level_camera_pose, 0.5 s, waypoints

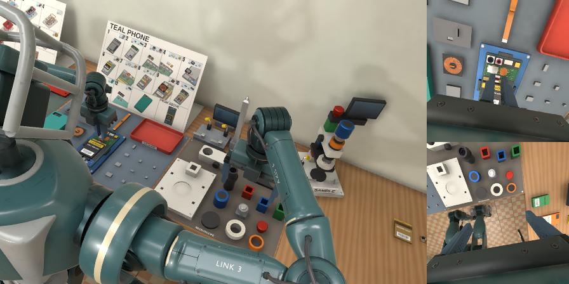R 170 622 475, 0 100 0, 92 0 -40, 110. L -272 846 822, 0 100 0, 91 0 -41, 13. Base. Camera 1675, 10 71 70, 99 -14 0
R543655369500600500592500460110 L432712456500600500591500459013 B500500500

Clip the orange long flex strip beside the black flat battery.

R543656369 L441710478500600500591500459017
